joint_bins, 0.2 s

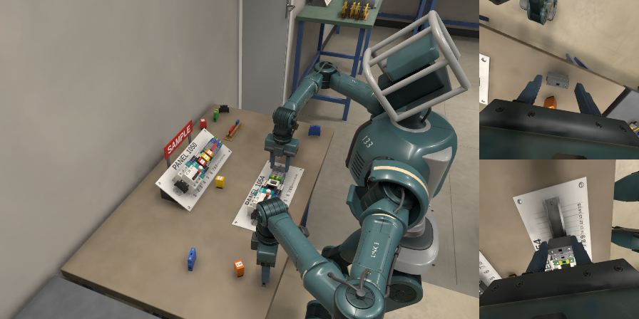R joints 94 32 -99 113 -89 83 -9, 392 -89 66, 0 -1 -100, -100 0 0, 43. L joints 113 89 -118 134 -93 86 -125, 296 341 63, -1 0 -100, -17 99 0, 64. Torso joints 399. Base. Camera 137 962 915, 29 -74 -61, -93 -37 1

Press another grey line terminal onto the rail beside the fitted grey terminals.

125 127 126 127 124 126 128 74 122 128 124 127 121 121 128 149 128 128 128 128
